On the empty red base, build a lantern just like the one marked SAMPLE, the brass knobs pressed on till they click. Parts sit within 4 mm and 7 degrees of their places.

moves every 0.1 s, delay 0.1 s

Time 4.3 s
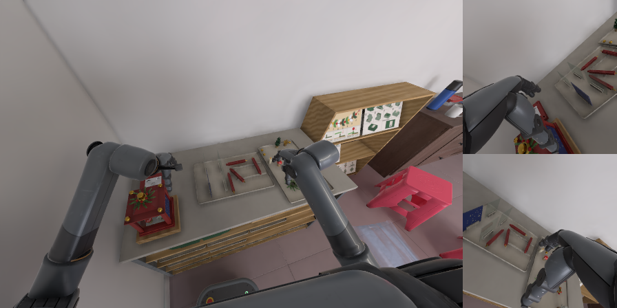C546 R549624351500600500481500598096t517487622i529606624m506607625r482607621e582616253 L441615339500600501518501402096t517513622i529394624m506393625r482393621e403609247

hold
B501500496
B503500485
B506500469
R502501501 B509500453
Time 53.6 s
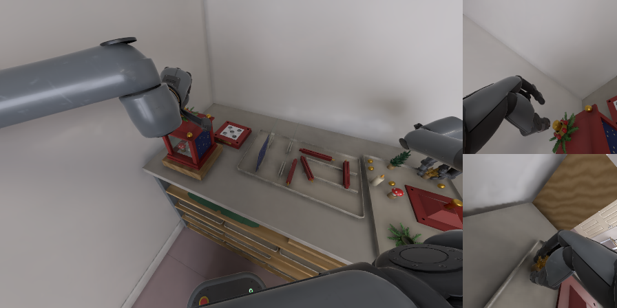C546 R691620344502600493596496472018t517525624i525558625m506559625r487540566e617550279 L462551361477572566486564425017t517477624i525431625m506456575r487460567e386530277

Rr500500497
Rr500500497
Rm500496498r500500497
Rr500500497
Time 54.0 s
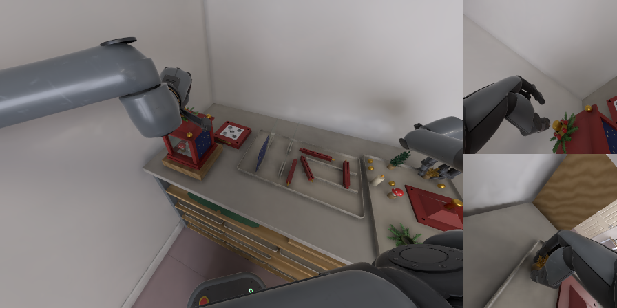C546 R691620344502600493596496472015t516527624i524558625m506560624r487540562e617550279 L462551361477572566486564425017t517477624i525431625m506456575r487460567e386530277

R500498500i500494498r500500497
R500490500t501510498
R500479500500499500500r500501497
R499466499500495500500
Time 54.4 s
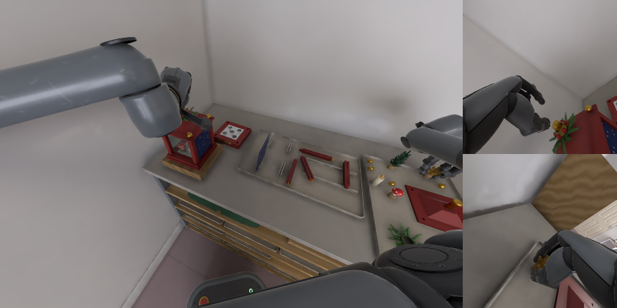C546 R691617344502600493596496472015t516527624i524558625m506559624r487540559e617549279 L462551361477572566486564425017t517477624i525431625m506456575r487460567e386530277

R498457500500490500500t501511498
R495451501500486500500r500501499
R490449502500483500500
R482451505500482500500
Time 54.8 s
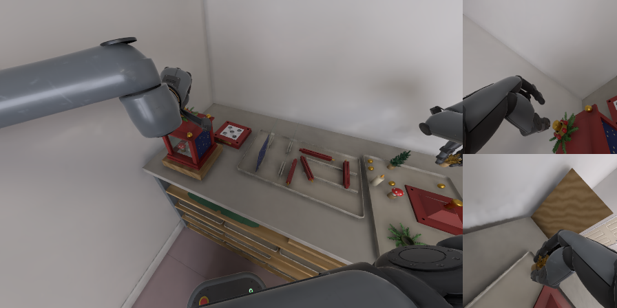C546 R690599344503600493599496489015t516527624i524558625m506560624r487542557e619537272 L462551361477572566486564425017t517477624i525431625m506456575r487460567e386530277

R475457508500482501500t501511497i499493498r500501500
R466465511500482501500m500495498
R459474513500482500500e492475482
R453483514500482500500e493481484
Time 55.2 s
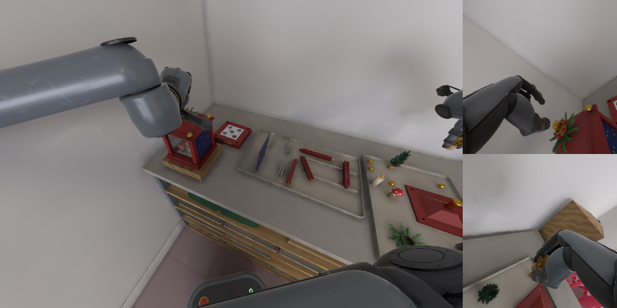C546 R678581348505600494599496516015t516527623i524558625m506560624r486543557e616520264 L462551361477572566486564425017t517477624i525431625m506456575r487460567e386530277

R450491515500483501500e494485488
R449496515499485501500
R449499516500486501500
R449500516500486501500
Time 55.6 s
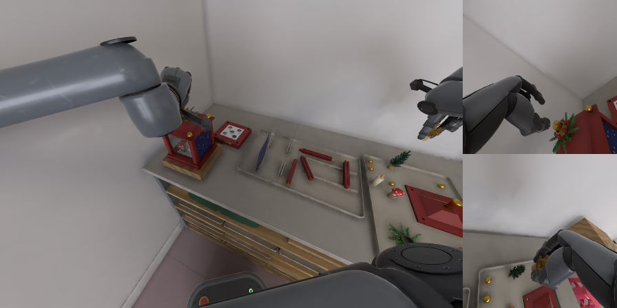C546 R656578355507600495592496540015t516527623i524558625m506559624r486543557e613514258 L462551361477572566486564425017t517477624i525431625m506456575r487460567e386530277

R449500516500486501500
R448500516500485500500
R448501516500485500500
R449500516500486501500
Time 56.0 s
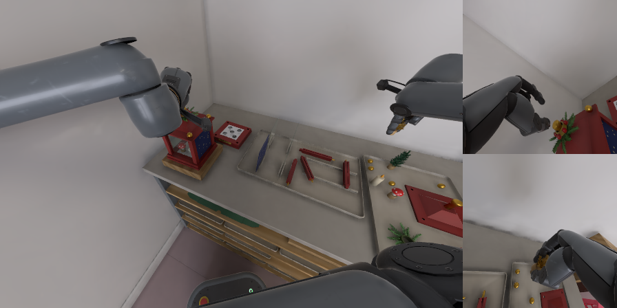C546 R633578362508600497581496559015t516527623i524558625m506559624r486543557e613513258 L462551361477572566486564425017t517477624i525431625m506456575r487460567e386530277

R449500516500486501500
R449500516500485500500
R448500516500485501500
R448500516500486501500
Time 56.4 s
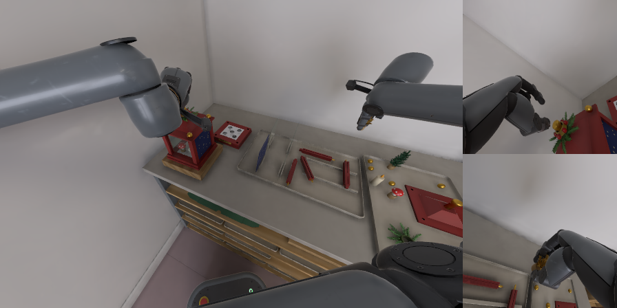C546 R611578369508600498566496575015t516527623i524558625m506559624r486543557e614517262 L462551361477572566486564425017t517477624i525431625m506456575r487460567e386530277

R449500516500486500500
R449500516500485500500
R449500516500485501500
R449500516500486501500
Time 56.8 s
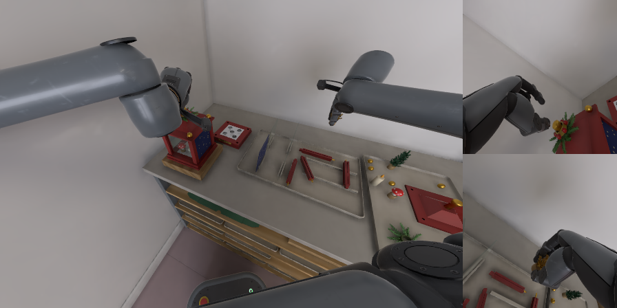C546 R588577376508600500548496588015t516527623i524558625m506559624r486543557e617529272 L462551361477572566486564425017t517477624i525431625m506456575r487460567e386530277

R449500516501486500500
R449500516501485500500
R449500516500485500500
R449500516500486501500t502512498e481519532
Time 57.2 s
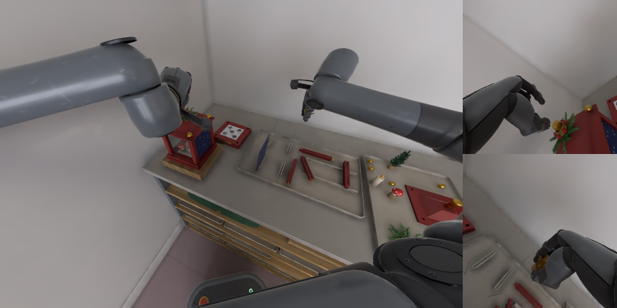C546 R566578383508600502528496596015t516527623i524558625m506559624r486543557e614543286 L462551361477572566486564425017t517477624i525431625m506456575r487460567e386530277

R448500516500486501500e479514530
R449500516500486500500
R449500515501486500500
R449500516501485501500
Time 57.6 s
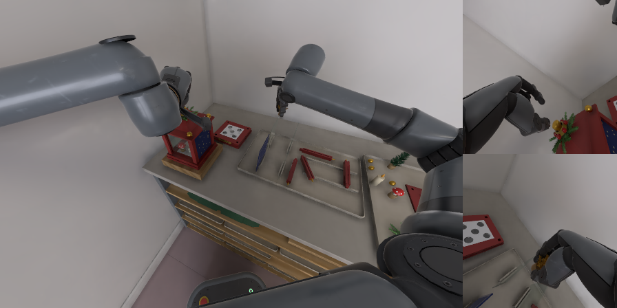C546 R543577390507600503507497600015t516527624i524558625m506560624r486543557e604550301 L462550361477572566486564425017t517477624i525431625m506456575r487460567e386530277

R449500516500485501500
R449500516500486500500
R449501516501486501500
R449504516501485501500
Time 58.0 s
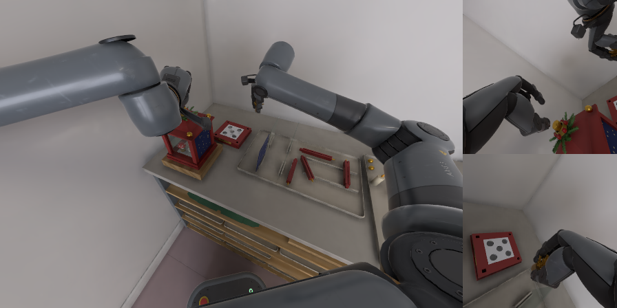C546 R520577397506600504485497599015t516527624i524558625m506560624r486543557e590554313 L462550361477572566486564425017t517477624i525431625m506456575r487460567e386530277

R451508515501484500500e467502517
R454515514501483501500e470504513
R459524513500482501500e473508509
R467535511500481501500e479513505
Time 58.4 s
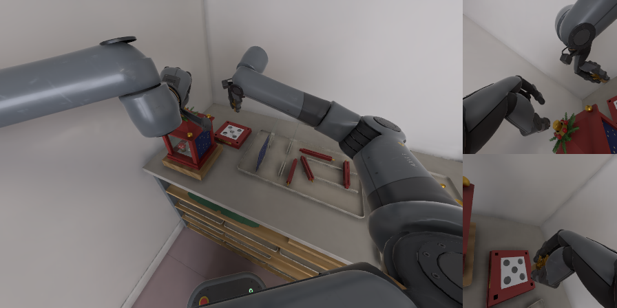C546 R499583404505600506461497592015t516527624i524558625m506560624r486543557e576556320 L462551361477572566486564425017t517477624i525431625m506456575r487460567e386530277

R475542509501481501500e485516502
R485548505501483501500
R492549503500485501500
R498541501500489501500
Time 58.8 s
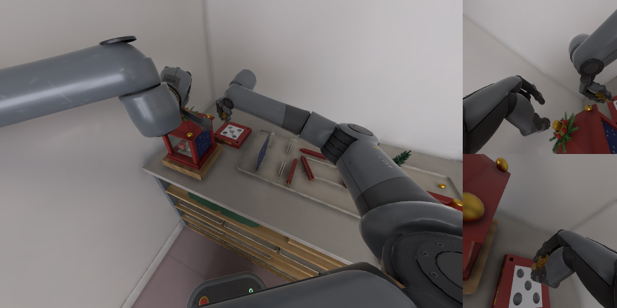C546 R489601407503600507437496578015t516527624i524558625m506560624r486543557e568562322 L462551361477572566486564425017t517477624i525431625m506456575r487460567e386530277

R500529500501493501500
R501514500
R501504500500500500500
hold
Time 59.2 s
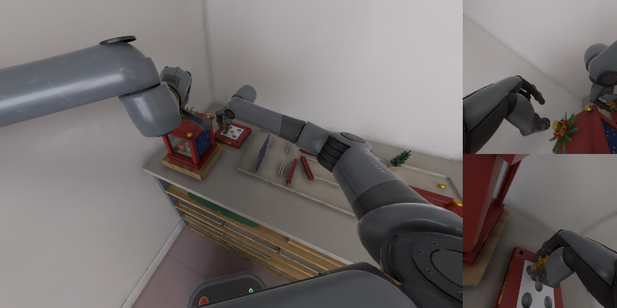C546 R488611407502600508431496572015t516527624i524558625m506560624r486543557e567567321 L462551361477572566486564425017t517477624i525431625m506456575r487460567e386530277

hold
hold
R499504500500500497500
R497508501501500495500
R496509501501500495500
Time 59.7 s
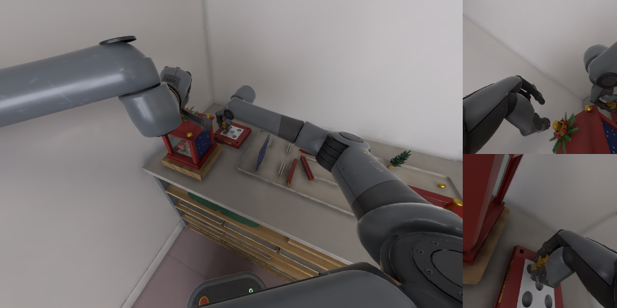C546 R488612407505600507431498572015t516527624i524558625m506560624r486543557e566567321 L462551361477572566486564425017t517477624i525431625m506456575r487460567e386530277

R497508501500500495500
R498506501
R500506500t502512497m500496499
R501506500
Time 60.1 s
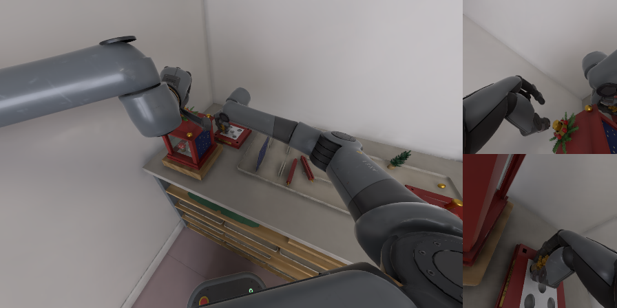C546 R487615408510599508431501572015t516527624i524558625m506559624r486543557e562567322 L462551361477572566486564425017t517477624i525431625m506456575r487460567e386530277

R501507500
hold
hold
R501505500
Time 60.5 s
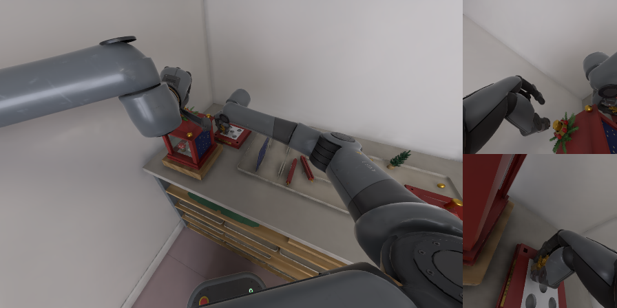C546 R487616408510599508431501572015t517527624i524557625m506559625r486543557e562568322 L462551361477572566486565425017t517477624i525431625m506456575r487460567e386530277

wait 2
R501500500500500499500
R501495500
R500490501
R500489500
R500495499
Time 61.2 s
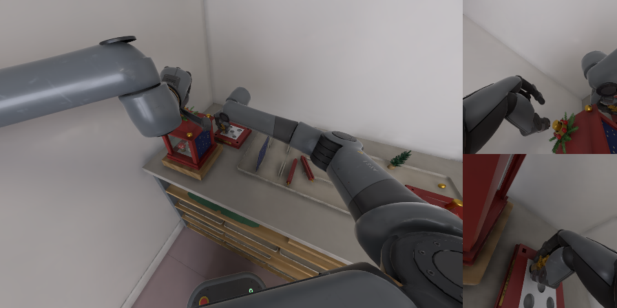C546 R487614408510599508431501572015t517527624i524558625m506559625r486543557e562567322 L462551361477572566486564425017t517477624i525431625m506456575r487460567e386530276

R500501500
R500503500
R500502500
hold
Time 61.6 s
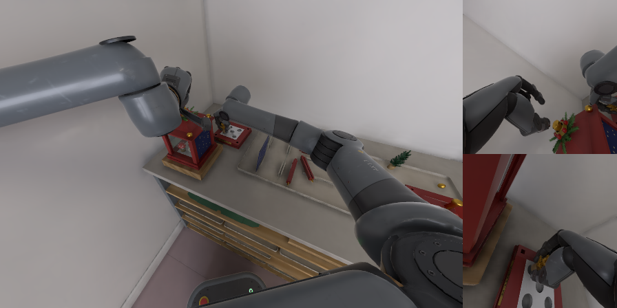C546 R487613408510599508431501572015t517527624i524558625m506559625r486543557e562567322 L462551361477572566486564425017t517477624i525431625m506456575r487460567e386530277

hold
hold
R500503501499500501500
R500506501498500501500
R500507501498500501500
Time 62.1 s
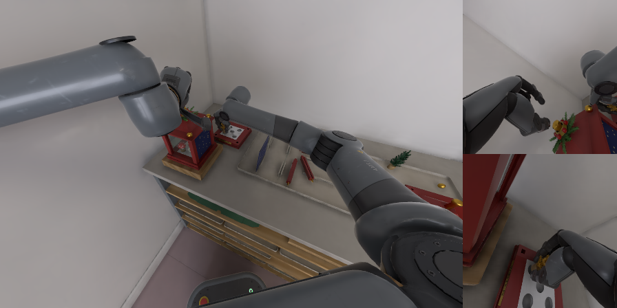C546 R487614408510599508431501572015t517527624i524558625m506559625r486543557e562567322 L462551361477572566486564425017t517477624i525431625m506456575r487460567e386530277

R500505500
R501506500
R501507500
hold
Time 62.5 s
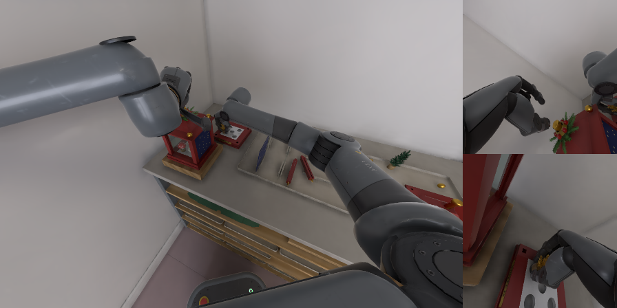C546 R487615408509599507431501572014t517528624i524557625m506559625r486543557e561568322 L462551361477572566486565425017t517477624i525431625m506456575r487460567e386530277

R500507500
hold
hold
hold
